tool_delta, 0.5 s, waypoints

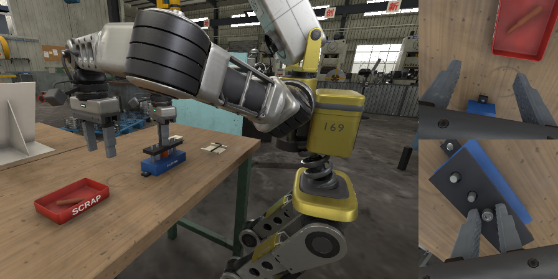R -150 240 679, 0 100 0, -56 0 83, 20. L -254 190 472, 0 100 0, -85 0 53, 64. Base. Camera 1181, 1 32 95, 100 -2 0

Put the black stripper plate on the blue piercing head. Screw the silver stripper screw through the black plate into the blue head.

R500500500500500562480 L500500500 B500500500
